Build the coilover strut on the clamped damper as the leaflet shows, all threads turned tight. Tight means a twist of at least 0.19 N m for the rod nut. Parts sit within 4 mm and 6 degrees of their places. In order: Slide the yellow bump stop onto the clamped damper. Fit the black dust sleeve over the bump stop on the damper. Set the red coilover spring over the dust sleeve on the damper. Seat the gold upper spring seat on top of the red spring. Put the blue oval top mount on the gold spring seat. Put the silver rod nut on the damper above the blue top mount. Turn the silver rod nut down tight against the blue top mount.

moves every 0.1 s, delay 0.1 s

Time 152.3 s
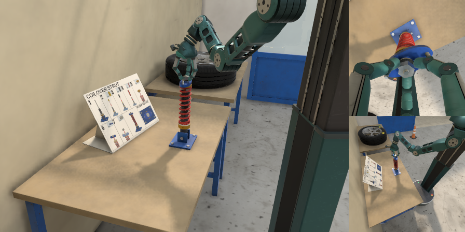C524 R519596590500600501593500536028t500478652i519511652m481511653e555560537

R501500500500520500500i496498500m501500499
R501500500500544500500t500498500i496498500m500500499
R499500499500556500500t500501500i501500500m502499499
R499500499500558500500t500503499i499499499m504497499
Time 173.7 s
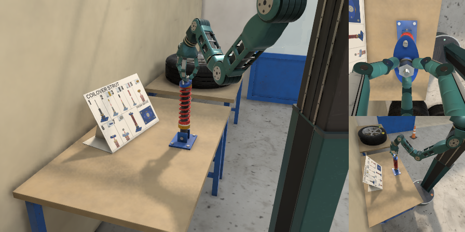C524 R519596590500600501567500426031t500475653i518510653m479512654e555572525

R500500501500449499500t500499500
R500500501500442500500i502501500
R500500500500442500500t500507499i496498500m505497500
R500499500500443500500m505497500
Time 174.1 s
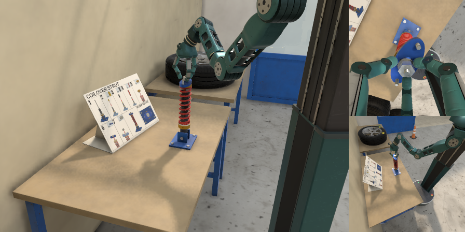C524 R519596590501600500599499487034t500473653i520511652m477513653e556566533

R500499500500455500500t500506500
R500499501499475501500t500501499i499499499m502499499
R501500500499504500500t500505498i494497497m507496497
R501500500500534500500t500508496i490494495m511494494
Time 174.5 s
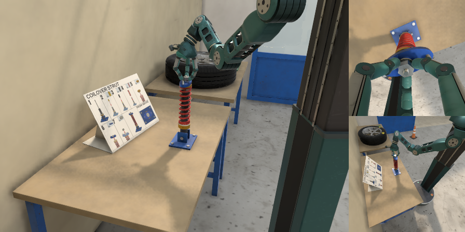C524 R519596591500600500593500538026t500477653i516509652m481511653e556560537

R500500499500552500500i492495496m510494495
R500499499500558501500
R499499500500558501500t500504498i496498498m505497498
R499499500501557500500t500499500i500500501m500500501
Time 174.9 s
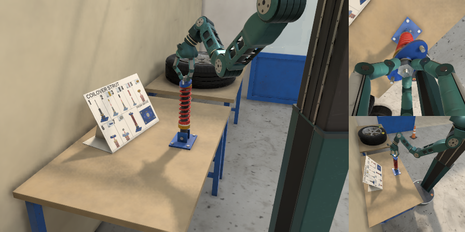C524 R519596590500600500595500467024t500478652i515509652m482510652e556569529

R499499500501545500500i501501500m499501500
R498499500501525500500t500498501i502501500m499501500
R499500500501496500500t500497500i502501499m499501499
R500501500500467499500m499501499
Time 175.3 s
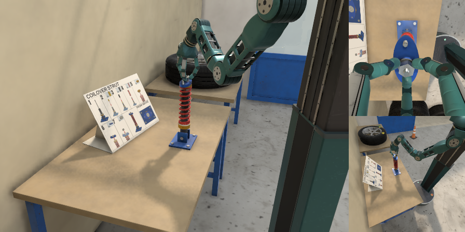C524 R519596590500600500566500425029t500477652i518510652m479512653e555572525

R501500501500448499500t500499500
R501499501500442500500i501501500
R500500500500442500500t500504500i497498501m504498500
R500500500500443500500t500505500i497498501
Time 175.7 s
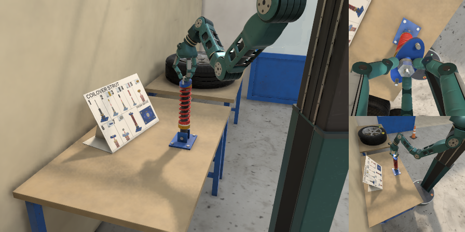C524 R519596590501600501599500487031t500475652i518511652m479512652e556566533

R499500500499455501500t500505500
R500499500499475501500t500502499i498499498m502499499
R501499500500504500500t500505497i493496495m507496496
R501500500500534500500t500508496i489494494m511494494
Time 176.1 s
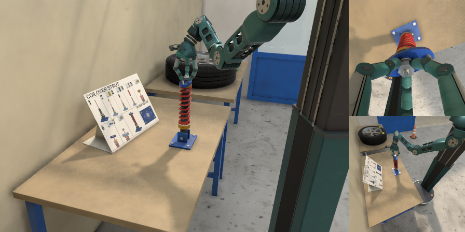C524 R519596590500600500593500537025t500479652i516509652m481511652e556561537

R500500500500552500500t500507497i493496497m508495496
R500499500500558500500
R499499500500558500500t500503499i497498499m504498499
R499499500501557500500t500499500i500500499m501500500
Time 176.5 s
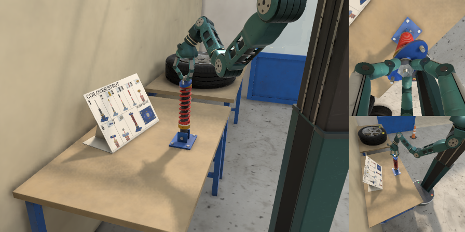C524 R519596590500600500591499458023t500479652i515509651m482510652e556569529

R499499500501545501500i501500500m499500500
R499499500501524501500t500498500i501501499m499501499
R499500500500508500500t500497500i501501500
Rt500498500m500500499
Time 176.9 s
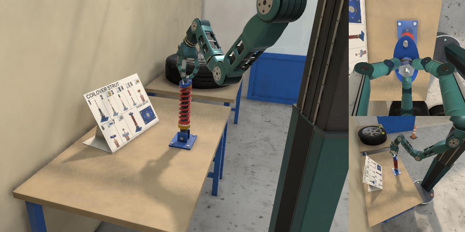C524 R519596590499600500566501425027t500478652i517510651m480512652e554572525

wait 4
Ri500500499
hold
hold
R499500499500477500500
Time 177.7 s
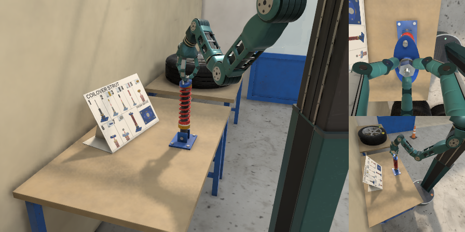C524 R519596590500600500566500425029t500476652i518510651m479512652e554572525

R500500499500454499500
R500500501500443500500m501499500
R500500501500442500500t500501501i503502502m500500501
R500500501500442500500t500504501m502499501
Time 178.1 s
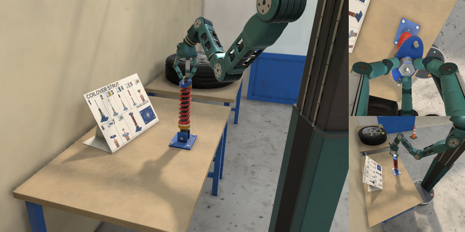C524 R519596590501600500597500476029t500476652i518511651m480512651e556567532

R500500501500447501500m498501501
R500499500499465501500t500505500
R500499500500489500500t500503499i497498499m503499499
R501500500500520500500t500506497i492495497m509495497
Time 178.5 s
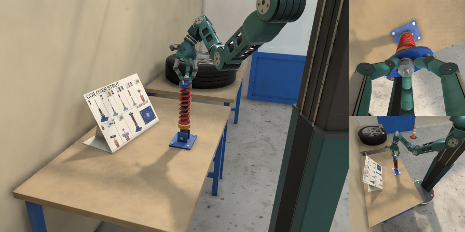C524 R519596590500600500593500537030t500480653i521512653m478512653e555560537

R501500500500544500500t500509495i487492494m514492494
R501500500500556500500t500511495i488493494m513492494
R500500500500559500500t500508497i493496497m509495496
R500499500501558501500t500502499i498499499m503499499
